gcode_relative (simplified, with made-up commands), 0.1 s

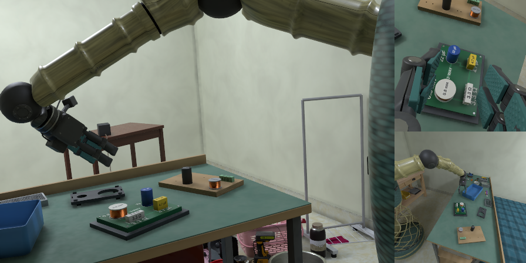R 855 -25 199, -10 -76 -64, -99 13 0, 56. Camera 0 696 421, 60 -78 -17, -80 -60 -8

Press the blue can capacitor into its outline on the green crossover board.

M2
